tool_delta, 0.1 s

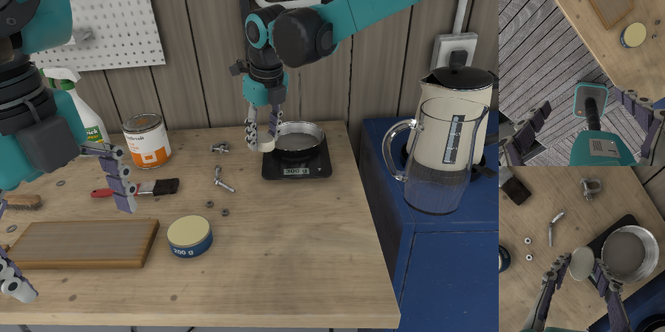R -14 410 709, -12 98 17, 81 0 58, 45. L -202 260 259, 0 100 0, 50 0 87, 116. Camera 527, -6 56 82, 99 11 0

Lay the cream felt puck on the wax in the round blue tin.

R481429496502500489498 L500500500
